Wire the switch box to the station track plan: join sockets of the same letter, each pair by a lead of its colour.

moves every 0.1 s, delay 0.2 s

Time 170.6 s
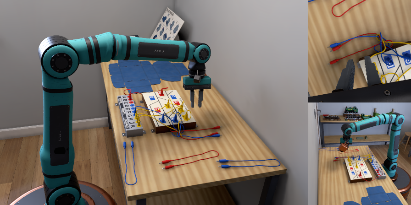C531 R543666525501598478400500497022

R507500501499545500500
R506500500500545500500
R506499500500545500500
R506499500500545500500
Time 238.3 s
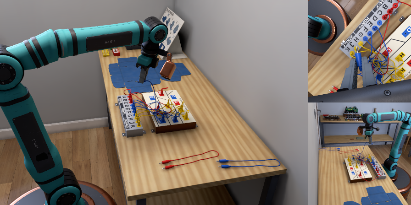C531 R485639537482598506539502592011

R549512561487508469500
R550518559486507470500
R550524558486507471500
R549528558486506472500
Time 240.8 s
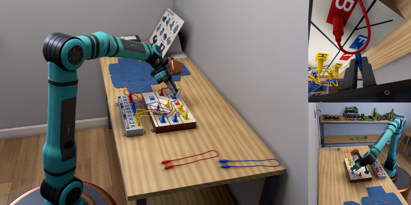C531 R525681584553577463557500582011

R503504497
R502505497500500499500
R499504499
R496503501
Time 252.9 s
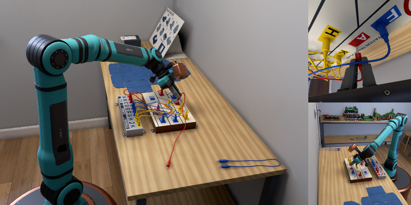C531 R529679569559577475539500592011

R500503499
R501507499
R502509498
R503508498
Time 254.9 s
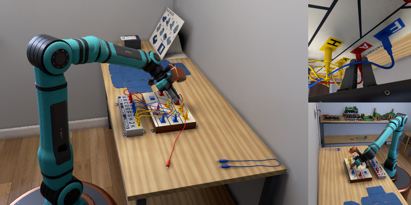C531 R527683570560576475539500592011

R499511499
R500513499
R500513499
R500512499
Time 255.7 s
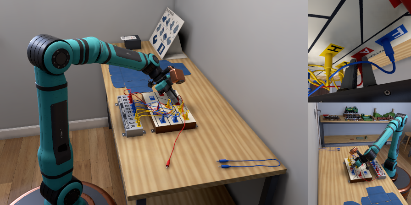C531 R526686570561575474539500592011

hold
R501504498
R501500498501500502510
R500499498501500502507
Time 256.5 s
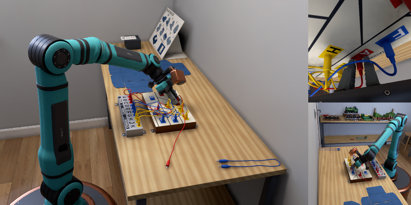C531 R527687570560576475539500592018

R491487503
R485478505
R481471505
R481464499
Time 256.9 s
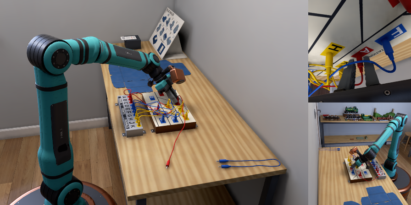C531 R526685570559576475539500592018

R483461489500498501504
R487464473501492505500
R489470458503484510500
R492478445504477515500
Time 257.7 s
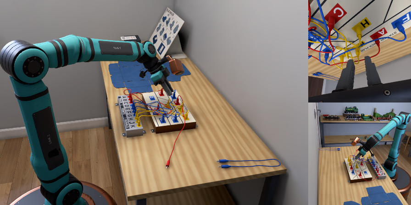C531 R518668559554583486523501597022

R497499440497466522500
R497501441495466522500
R497502441494466522500
R498504441491466521500
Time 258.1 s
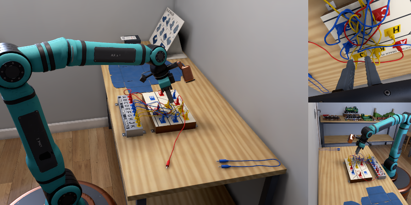C531 R516667538531595504485501599022

R498505441489466520500
R498507442487466519500
R498508442485466518500
R498510442483466517500
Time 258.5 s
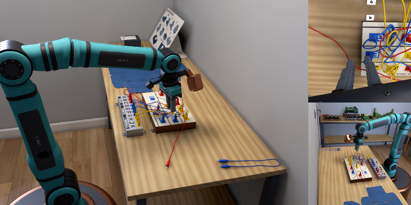C531 R516668520507600504451500587022

R498512443481466516500
R498513444480467514500
R498515447479468512500
R498516451480471509500
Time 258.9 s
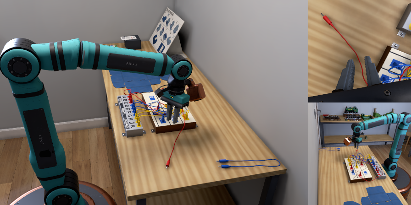C531 R515672502490599488423500564022

R498518458483474507500
R498519466487481504500
R498518474491487502500
R498514483
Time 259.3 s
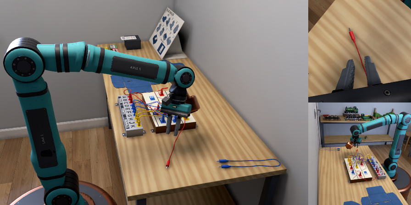C531 R514677487486593465407500536022

R498509490
R499504495
hold
hold
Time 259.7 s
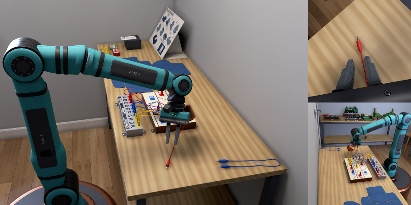C531 R513682480489589457403500526022

hold
hold
hold
hold
R499499501
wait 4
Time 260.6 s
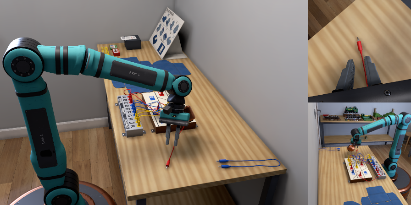C531 R514682480489589456403500525022

R497506495500499501500
R495514490
R493524484499499501500
R492529480499499500500
R493531480
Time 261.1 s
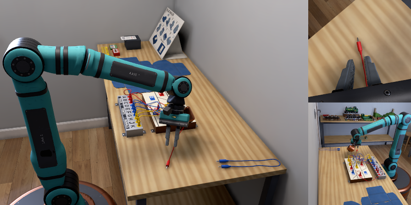C531 R513683479489589456403500525022

R494529482
R496524487
R497517491
R498510495
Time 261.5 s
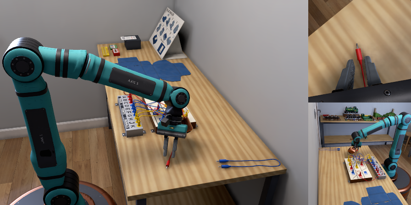C531 R511692474489589456403500524022

hold
hold
R499499500500499500478
hold
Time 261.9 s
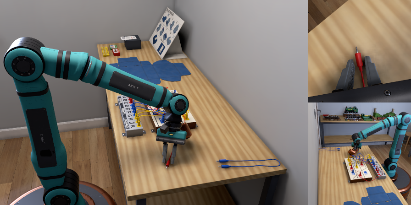C531 R510698471489589456403500524022

hold
R499499500500500500500
hold
hold
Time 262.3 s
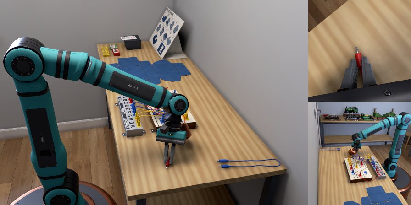C531 R510698471489589455403500523011

R500490500
R500479502
R501463508
R501449514
R503435523
R505425530
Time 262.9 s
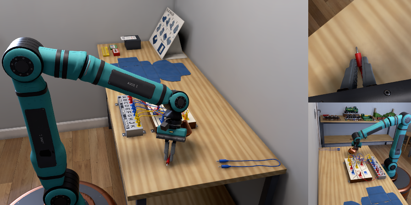C531 R511693471489589455403500523011

R506420535
R507418540
R507418543
R507420547
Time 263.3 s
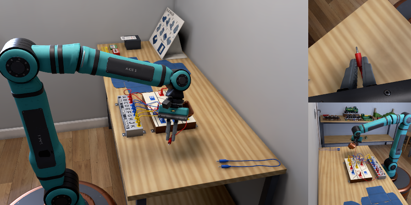C531 R512672479489589456403500523011

R507422551502502500500
R507425554504504499500
R505428557508508498500
R503431561511512497500
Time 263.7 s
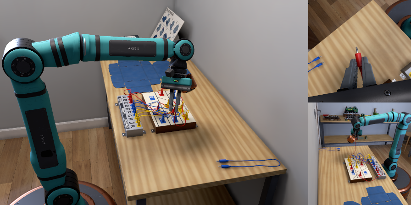C531 R515651491489589456403500523011

R498438565515515495500
R493445569517518494500
R484458572520520492500
R476471574521521490500
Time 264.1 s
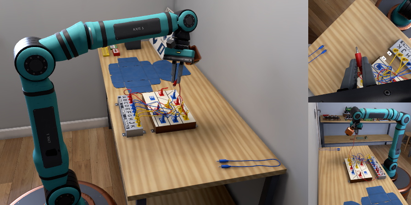C531 R517627511489593466406501533011

R466488573522523488500
R459501570522524486500
R454515565522524485500
R452523561522525483500
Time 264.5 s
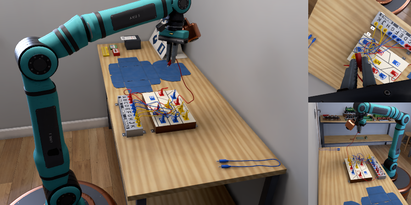C531 R513616531492598484413501550011

R450531557521525482500
R449535554520525481500
R449537551518523480500
R450539549516522480500
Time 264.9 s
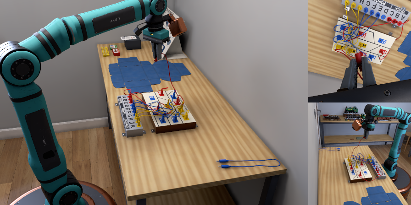C531 R498622553511599508432502573011

R451540547513520481500
R452542545512519482500
R452545545510518483500
R451551545509516483500
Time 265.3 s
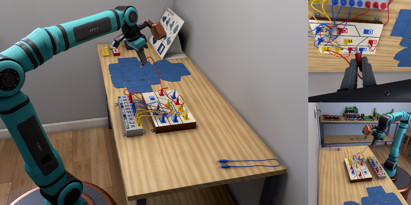C531 R484633569535592517452502588011

R454557543507514485500
R461565538505511488500
R474568528503508492500
R489568516502505495500
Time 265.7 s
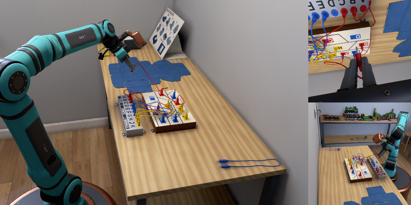C531 R470648583555582517470501595011

R501560505
R508549497
R509536494
R508523494
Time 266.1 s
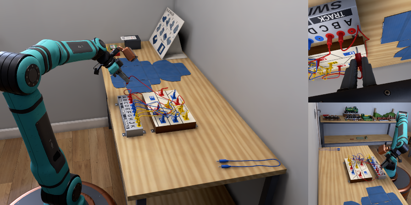C531 R464667590562577514477501597011

R505512496
R502505498
hold
hold
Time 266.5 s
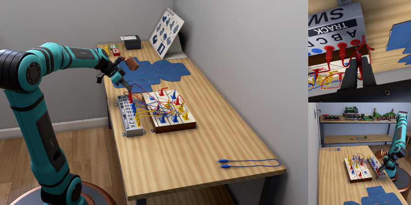C531 R467679589562577514477501597011

hold
hold
hold
R500499498
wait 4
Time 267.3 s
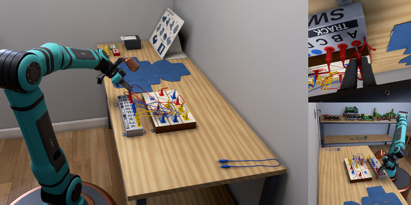C531 R467679589562577514477501597011

R500503499
R501506500501500500500
R503508501
R504507501
R503505500
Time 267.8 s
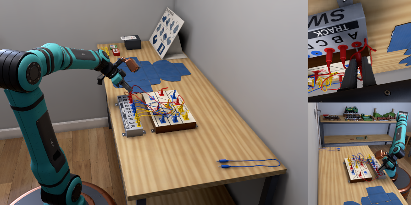C531 R468681589562577514477500597011

R502504500
R501503499
R500504499
R498504499
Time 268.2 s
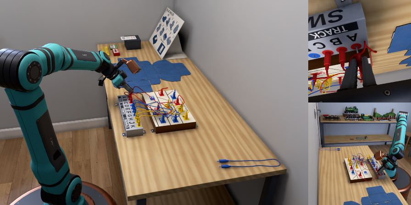C531 R469682589562577515477500597011

R495503498
R494503498
R492503497
R492503497
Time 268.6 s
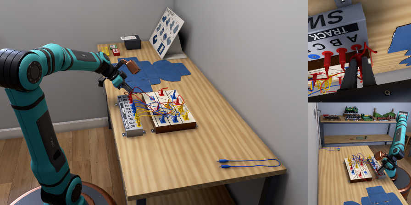C531 R469683589563576515477500597011

R492503497
R493503498
R494503498
R495503498
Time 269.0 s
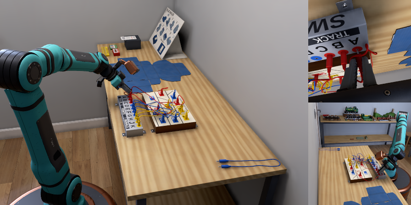C531 R467683588563576515477500597012

R496504499
R497507499
R498510499
R499512499
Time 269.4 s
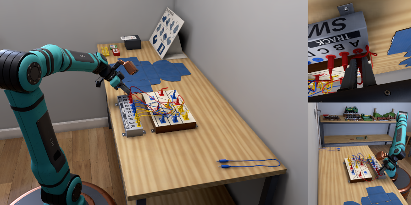C531 R466683588563576515477500597011

R500515499
R500515499
R501515499
hold
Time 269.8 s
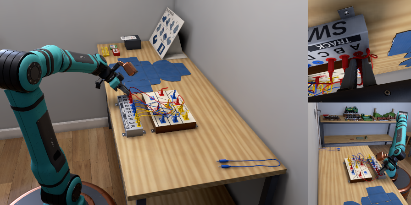C531 R465685588563576516477499597011

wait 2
R501505499
R501500499499500502510
R501499499499500502507
hold
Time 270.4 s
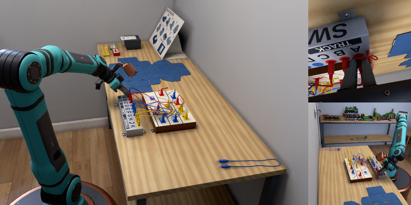C531 R465686588564575516477499597011

hold
R498497499
R494493498
R490487497
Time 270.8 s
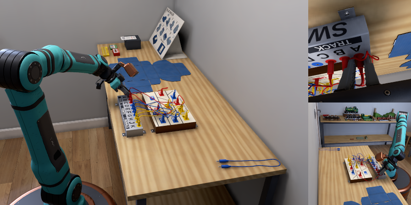C531 R466686588563577515477500597018

R484478495
R481470492
R483464485
R490462476500500501504
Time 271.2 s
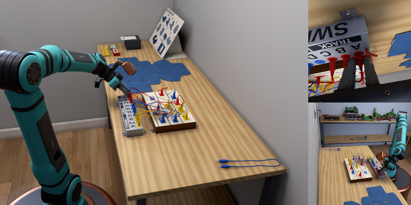C531 R463683588562577515477500597018

R504466459499501504500
R518472445498501508500
R530479439497502511500
R536485439497502513500
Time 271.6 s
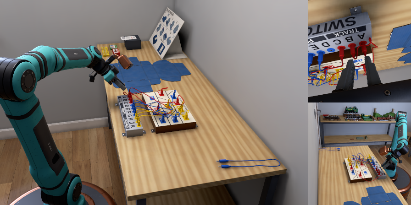C531 R460672582562577515477500597022

R540491442496502514500
R542494445496502514500
R543496446496502514500
R544497448497503514500
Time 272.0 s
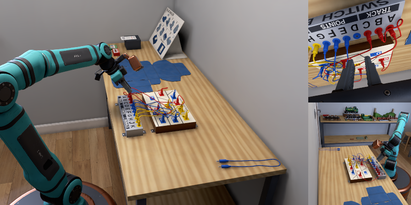C531 R468668565553584512478500598022

R546498449497503514500
R548499450497503514500
R551500449496502514500
R554502447496502515500
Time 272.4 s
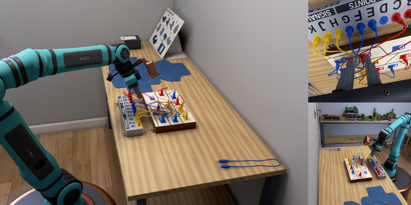C531 R483666547537592508481499598022

R558502445496502516500
R562503443496503517500
R566504442496503518500
R568505442496503519500
